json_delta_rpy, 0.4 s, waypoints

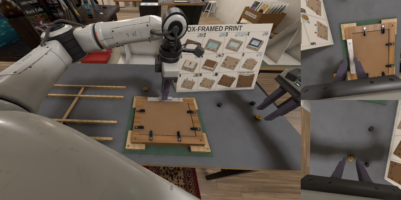R 566 -277 47, 0 0 -100, 91 41 0, 40. L 461 123 71, 0 0 -100, -90 -44 0, 28. Base. Camera 139 33 422, 58 28 -77, 44 -90 0

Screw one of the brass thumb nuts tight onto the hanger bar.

{"right": {"position": {"x": -1.8, "y": -0.9, "z": -30.0}}, "left": {"position": {"x": 5.3, "y": 80.4, "z": 20.0}, "rotation": {"roll": 0.0, "pitch": -0.1, "yaw": 21.5}, "grip": 0.31}}
